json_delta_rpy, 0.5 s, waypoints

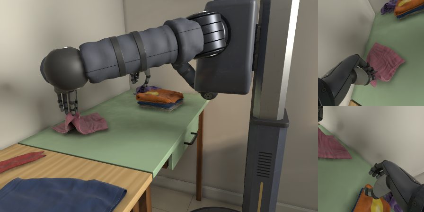R 492 -199 950, 25 2 -97, 96 8 25, 44, tips 15 17 124, 21 76 125, 4 76 125, -13 76 122, -28 78 109. L 599 166 907, 0 0 -100, -57 82 0, 1, tips 14 -38 125, 21 -54 126, 4 -55 126, -13 -47 122, -28 -49 110. Base. Camera -76 823 1201, 39 -87 -31, -92 -40 -4

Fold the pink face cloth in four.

{"right": {"position": {"x": 12.1, "y": 84.6, "z": -12.8}, "rotation": {"roll": -0.5, "pitch": 4.6, "yaw": 3.3}, "grip": 0.26, "thumb": {"thumb_x": 0.1, "thumb_y": 6.4, "thumb_z": 0.0}, "index": {"index_x": 0.0, "index_y": -6.1, "index_z": 0.0}, "middle": {"middle_x": 0.0, "middle_y": -5.3, "middle_z": 0.0}, "ring": {"ring_x": 0.0, "ring_y": -4.2, "ring_z": 0.0}, "little": {"little_x": 0.0, "little_y": -4.2, "little_z": 0.0}}, "left": {"position": {"x": 4.2, "y": 15.1, "z": -7.5}, "rotation": {"roll": -0.1, "pitch": 0.1, "yaw": 1.3}, "grip": 0.00, "thumb": {"thumb_x": 7.5, "thumb_y": -45.3, "thumb_z": -26.7}, "index": {"index_x": -2.1, "index_y": 26.3, "index_z": -14.0}, "middle": {"middle_x": 0.7, "middle_y": 13.2, "middle_z": -6.6}, "ring": {"ring_x": 0.0, "ring_y": 0.2, "ring_z": -0.1}, "little": {"little_x": 0.1, "little_y": -0.8, "little_z": 0.0}}}
